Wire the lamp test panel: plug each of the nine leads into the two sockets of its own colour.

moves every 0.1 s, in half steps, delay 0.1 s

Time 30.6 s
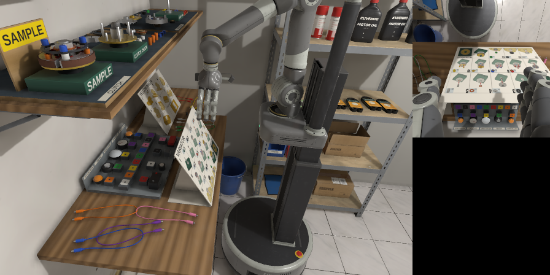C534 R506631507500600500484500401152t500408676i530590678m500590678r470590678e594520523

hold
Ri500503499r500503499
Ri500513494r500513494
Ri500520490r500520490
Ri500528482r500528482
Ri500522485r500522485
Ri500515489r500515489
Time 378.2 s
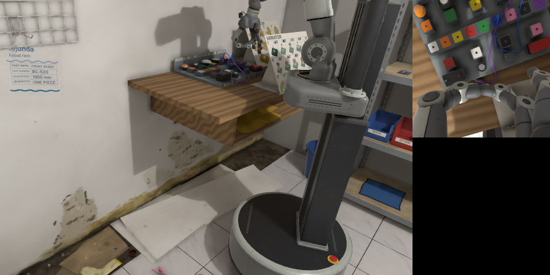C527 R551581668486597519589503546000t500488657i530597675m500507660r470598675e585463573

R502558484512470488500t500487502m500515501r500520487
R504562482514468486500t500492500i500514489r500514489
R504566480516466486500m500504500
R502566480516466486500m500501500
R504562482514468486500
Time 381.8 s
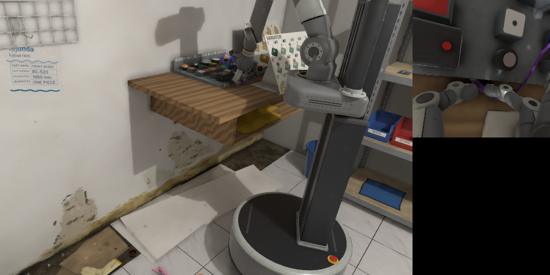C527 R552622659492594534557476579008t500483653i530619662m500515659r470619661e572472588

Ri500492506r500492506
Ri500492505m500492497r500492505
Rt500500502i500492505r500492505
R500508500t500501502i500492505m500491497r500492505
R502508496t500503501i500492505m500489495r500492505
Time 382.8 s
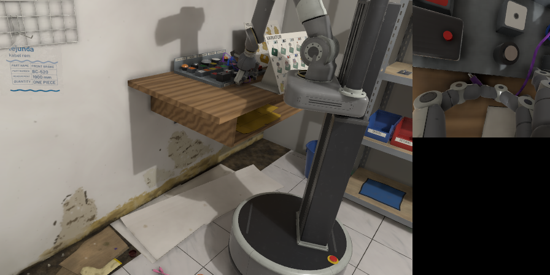C527 R555623657492594534557476579000t500487654i530598675m500506656r470597675e574471587

R508500492t500500503i500527482m500501503r500528482
Rt500503503m500500503
hold
Rt500504501
Rt500502498i500501499m500495497r500501499
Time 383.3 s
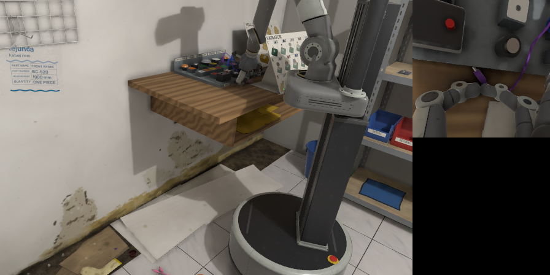C527 R556623656493594534557476579000t500488658i530623658m500508661r470624658e575471587

Rt500505497i500495504m500490494r500496504
Rt500506496i500493506m500488493r500493506
Rt500502499i500492506m500495497r500493506
Rt500500499i500492506m500498498r500492506
R500496500t500499500i500495503m500499499r500495504
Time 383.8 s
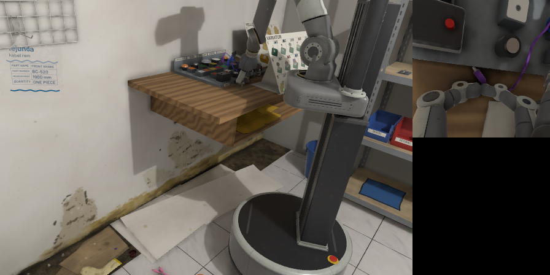C527 R556623656493594534557476579000t500489658i530618662m500507660r470619662e575471587

R500490500t500495500i500502498m500505500r500501499
R498482500496496498500t500489501i500509493m500512500r500508493
R494474504488490492500t500488500i500510493m500515500r500510492
R490474510480486486500t500491500i500507494m500511500
R488484512478484484500i500504497
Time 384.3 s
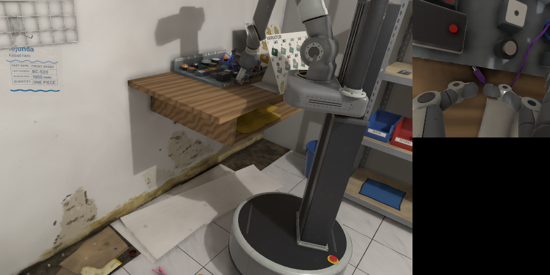C527 R555618656495596528552479583017t500478658i530623659m500519660r470622659e574470584

R490496512478484484500
R492504508480486486500
R494506506486490490500t500500501
Rt500501500
Rt500501500
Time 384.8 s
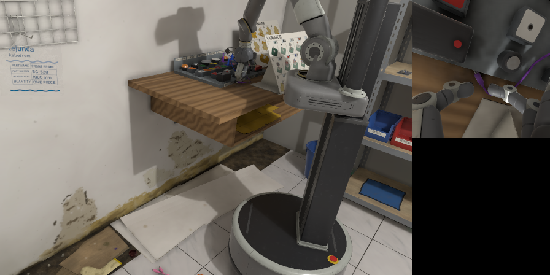C527 R553618658505599512538487591023t500475658i530625657m500522660r470625657e568474588

hold
hold
R498520500
R500538498
R500534500
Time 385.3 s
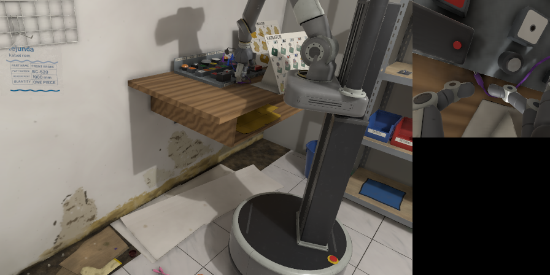C527 R553619658505599512539487591022t500476658i530624657m500522660r470625657e568475589

R500518500
R500506500
R500506500m500499500
Rt500499502
hold
Rt500502502m500496500
Rt500503502m500495500
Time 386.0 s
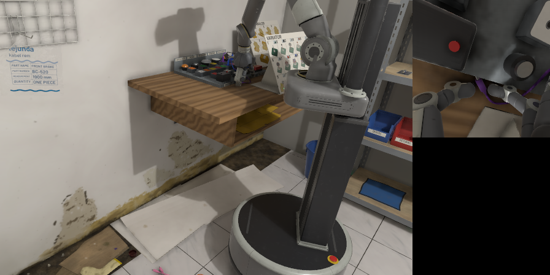C527 R553624658505599512539487591021t500477656i530624657m500522660r470625657e566477591

Rm500495500
Rt500503501m500495500
Rm500495500
Rt500502501m500495500
Rt500503501m500495500
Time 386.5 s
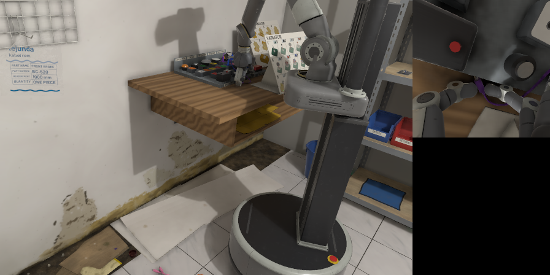C527 R553624658505599512539488591011t500481657i530624657m500515660r470625657e566477591

Rt500499501m500498499
Rt500502499i500497502m500494496r500497503
Rt500504498i500493506m500490494r500493506
Rt500505497i500490508m500490494r500493506
Rt500507497i500490508m500490495r500492506
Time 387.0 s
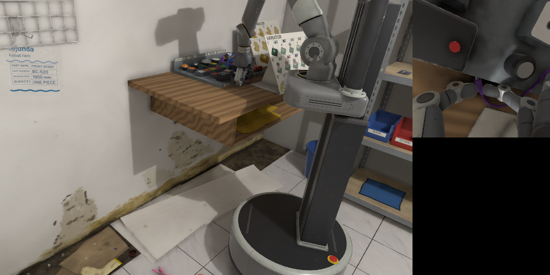C527 R553624658505599512539487591007t500481657i530621660m500512659r470622659e566477591

Ri500490508m500491496r500492506
Ri500490507m500490495r500492506
R500506500498500500500i500490507r500492505
Rr500492505
Ri500492506r500493505
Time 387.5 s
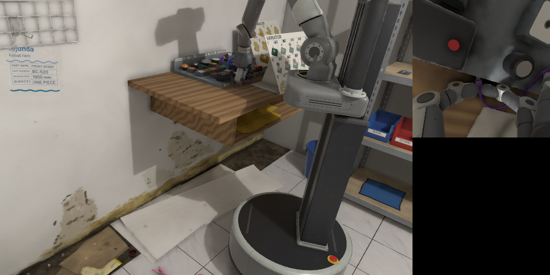C527 R553624658505599514538485591005t500482657i530618663m500511659r470611668e566477591

Rr500492505
Rr500495503
Rt500506498r500501499
Rr500501499
Rr500499500
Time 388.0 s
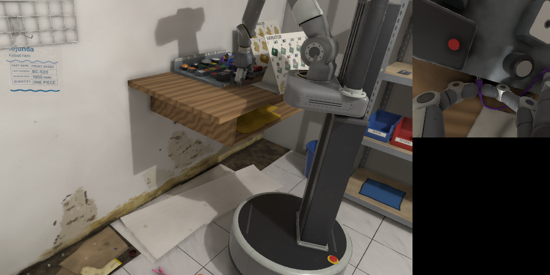C527 R553624658505599514538485591005t500482657i530618663m500510659r470603673e566477591

hold
Rr500497502
Rr500496502
hold
Rr500499500
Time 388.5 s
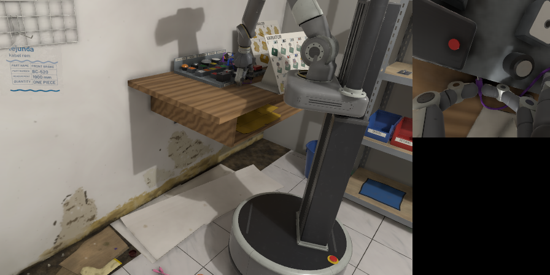C527 R553624658505599514538485591005t500482657i530618663m500510659r470600675e566477591

Rr500499500
R498504500t500507497m500490494r500499500
R500490498t500509496m500486492r500498501
R500472496496498500500m500485491r500498501
R496446492500488500500t500510495i500492506m500484491
